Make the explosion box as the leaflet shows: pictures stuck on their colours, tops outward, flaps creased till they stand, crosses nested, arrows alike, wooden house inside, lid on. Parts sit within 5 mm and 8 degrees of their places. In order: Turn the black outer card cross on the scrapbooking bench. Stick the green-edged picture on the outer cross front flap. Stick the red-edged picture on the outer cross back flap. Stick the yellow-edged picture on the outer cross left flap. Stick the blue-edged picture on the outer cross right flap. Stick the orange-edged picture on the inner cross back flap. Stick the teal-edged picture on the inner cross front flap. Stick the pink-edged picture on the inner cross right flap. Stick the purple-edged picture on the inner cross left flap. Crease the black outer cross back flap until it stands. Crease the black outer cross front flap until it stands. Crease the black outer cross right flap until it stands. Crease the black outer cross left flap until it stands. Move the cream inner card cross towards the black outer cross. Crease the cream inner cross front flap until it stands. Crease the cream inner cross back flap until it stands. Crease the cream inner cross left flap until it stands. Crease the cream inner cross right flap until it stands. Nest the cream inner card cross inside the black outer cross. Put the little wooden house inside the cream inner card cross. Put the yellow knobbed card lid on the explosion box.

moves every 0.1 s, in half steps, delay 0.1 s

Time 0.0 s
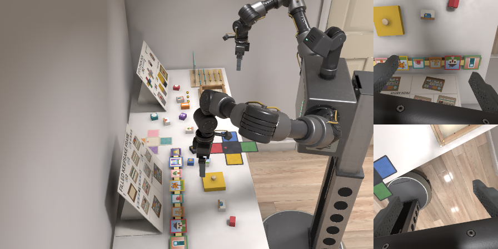C537 R568757715500600500520500598110e626667727 L513764528500600500480500402110e550679481

hold
R500494500 L500494500
R500482500e500482500 L500482500e500482500
R500464500e500464500 L500464500e500464500
R500450498e500452498 L502450500e500452500
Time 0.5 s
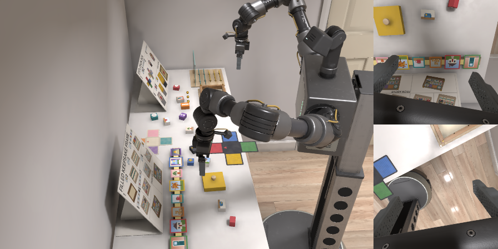C537 R567754715500600500520500598110e626666726 L513761528500600500480500402110e550678481

R502446498e502452498 L502448498e502452500
R502448500e502452498 L500450498e502452500
R500454500e500454500 L500452500e500454500
R498458500e498456502 L500458502e498456500
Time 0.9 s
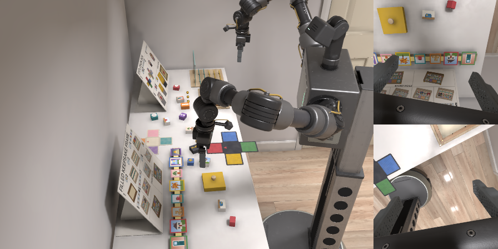C537 R568743714500600500520500598110e627656726 L513751528500600500480500402110e550668481

R500470500e495462505 L500470500e496462499
R500486500
L500496500
R500500500 L500500500
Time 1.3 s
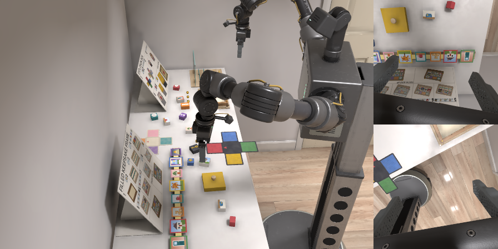C537 R568738714500600500520500598110e626648727 L513746528500600500480500402110e550660481

hold
hold
hold
E492497
E469487
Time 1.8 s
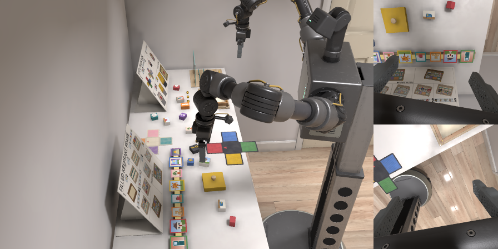C537 R568738714500600500520500598110e626649727 L513746528500600500480500402110e550660481

E440475
E421467
E424469
E447479
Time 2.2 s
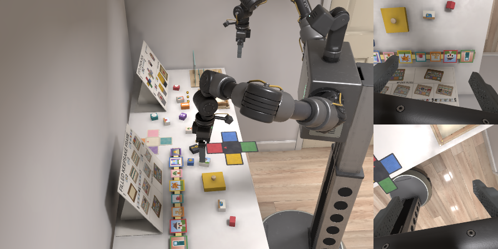C537 R568738714500600500520500598110e626649727 L513746528500600500480500402110e550660481

hold
hold
hold
hold
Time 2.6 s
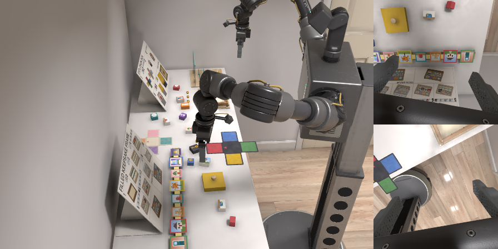C537 R568738714500600500520500598110e626649727 L513746528500600500480500402110e550660481

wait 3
R502500502
R503498505500502500500
R508498509498504502500
R511498512498506502500
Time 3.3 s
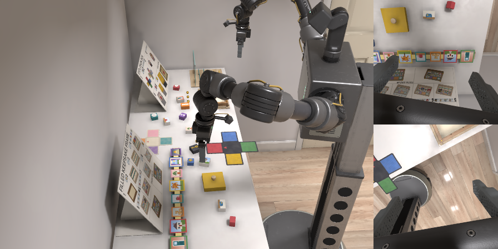C537 R568738715500600500521500598110e627649727 L513746528500600500480500402110e550660481

R518500517498508502500e526502509
R521500522497510505500e535504509
R523500524497512505500e542508514
R528502525495514505500e546514515
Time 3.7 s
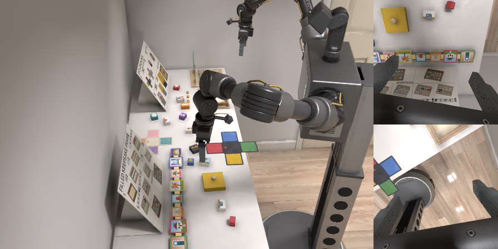C537 R571738719497600498527503596110e632650729 L513746528500600500480500402110e550660481

R532506526495516505500e551518518
R534510526493516506500e555524519
R536514523491516508500e557528521
R534518517489516508500e560536522
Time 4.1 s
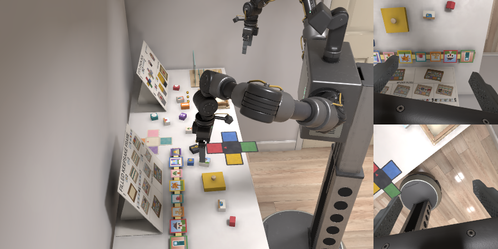C537 R578740724492600494537508592110e643654733 L513746528500600500480500402110e550661481

R535524513487516507500e558544523
R532530508485516507500e556552523
R528534498483514508500e552556522
R522540489481512506500e546562523
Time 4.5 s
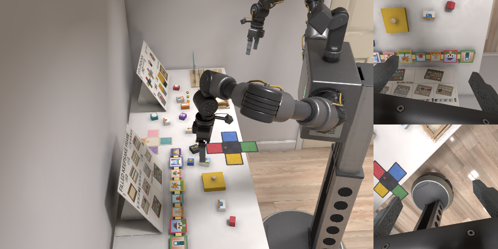C537 R585745726485598485547520586110e655663737 L513745528500600500480500402110e550661481

R516546480479510507500
R508548470477508507500
R502548459477506507500e523584522
R493548448477502507500e513590522
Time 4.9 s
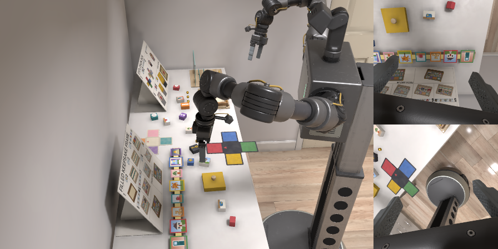C537 R588754722479593471551535578110e664677742 L513746528500600500480500402110e550661481

R482546436477498507500e494594520
R476542427479494507500e481586516
R470536418479490507500e468582513
R466528415481486506500
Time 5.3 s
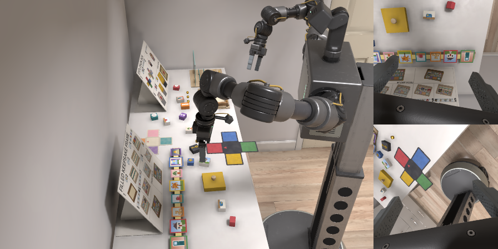C537 R584764708475587456547550573110e664696746 L513745528500600500480500402110e550660481

R464524407480482504500
R466516405484480503500e432558506 Le500498500
R466510405489476504500e421542504
R465502403493474506500e410528501
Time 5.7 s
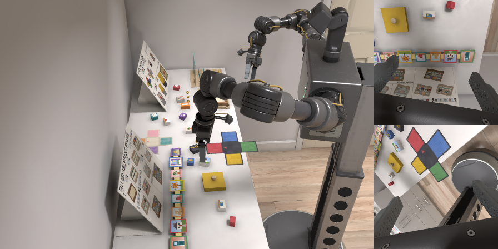C537 R577768690479580443537560571110e653711748 L513745528500600500480500402110e550660481

R472498404496472503500e403520496
R478494413501472504500e406508491
R483494422503470504500e405496487
R489492431507472503500e407476485
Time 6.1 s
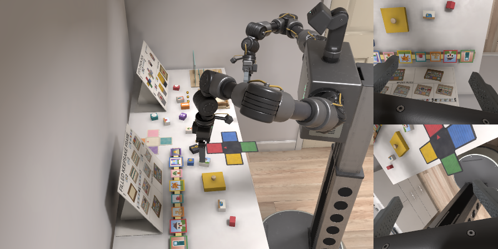C537 R571768670489578439519562576110e633715748 L513745528500600500480500402110e550661481

R493492440511472504500e408464483
R496492452515474503500e416452479
R498492462519476502500e419444474
R501492475521478504500e430442470
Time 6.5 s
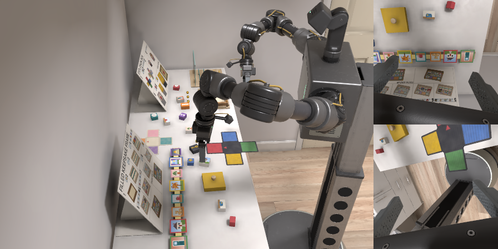C537 R570767659499583445503555583110e614708743 L513746528500600500480500402110e550660481

R503494485523478503500e436436467
R503496495523482503500e448430466
R501492504525484503500e453426463
R501490512525486503500e464426465
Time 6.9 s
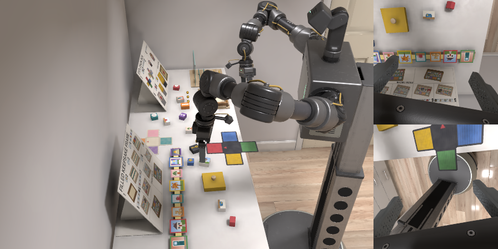C537 R570765656504591460489540591110e601695737 L513746528500600500480500402110e550660481

R500490518525490503500e472426465
R501490522526492505500e478428464
R499490525526492505500e480434463
R498488527523494503500e487440466
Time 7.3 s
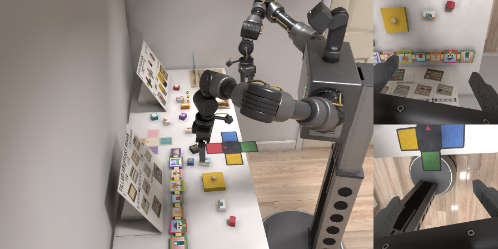C537 R570763660504597477481523596110e595680729 L513746528500600500480500402110e550660481

R498488527521496504500e491444469
R498486527519498504500e496448472
R499488525517498503500e496456472
R500490520513498501500e499464478
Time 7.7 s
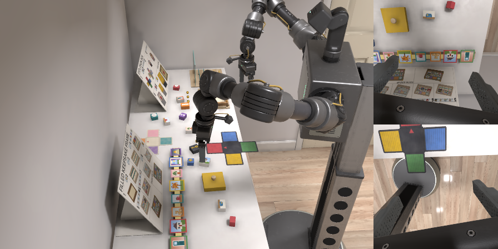C537 R570761666501600492478508597110e593668723 L513746528500600500480500402110e550660481

R499492516511498502500e501472484
R499492515509500502500e501478485
R500494510506500501500e500486492
Re501492496
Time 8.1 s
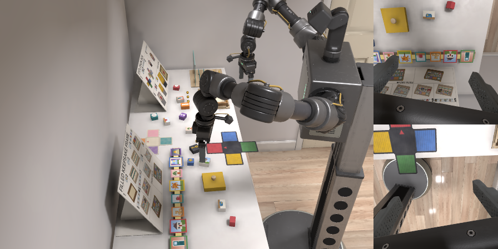C537 R570759669500600499478501597110e593662719 L513746528500600500480500402110e550660481

R500500502
hold
hold
hold
R493518497500486500485
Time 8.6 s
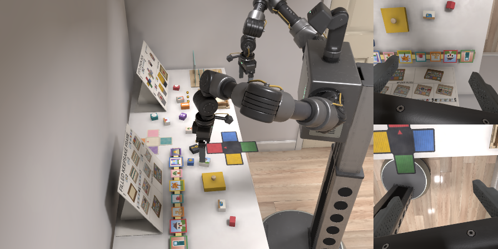C537 R570759669500600500477500597110e593661719 L513746528500600500480500402110e550660481

R487540497500468500500
R477564497500450500500
R468582494500434502500
R466598493500422502500
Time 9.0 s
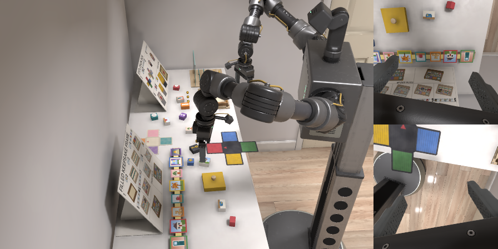C537 R566769669500600500453500588095e588667718 L513745528500600500480500402110e550660481

R464604493500414500500e445596489
R464606493500412500500
R464606493498414502500
R466598495498420502500
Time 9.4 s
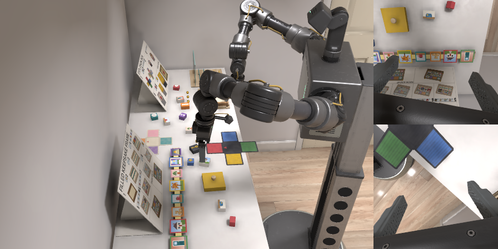C537 R560787667501600500415501552095e577685715 L513746528500600500480500402110e550660481

R470584494500430502500e477580488
R476562495500448502500e486564493
R485544497500466502500
R491520498500482502500
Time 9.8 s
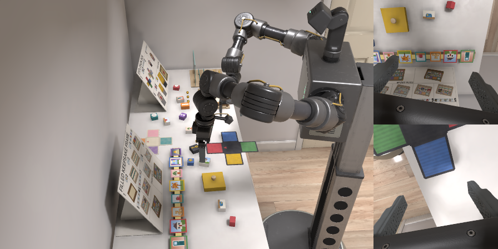C537 R553806666500600500400500502095e572701713 L513746528500600500480500402110e550660481

R498506498
R500500500
hold
hold
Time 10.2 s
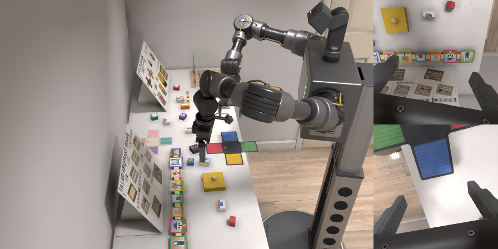C537 R553808666500600500400500497095e571703712 L513746528500600500480500402110e550660481

R498524500
R496550501
R496568501500500498500
R496572501
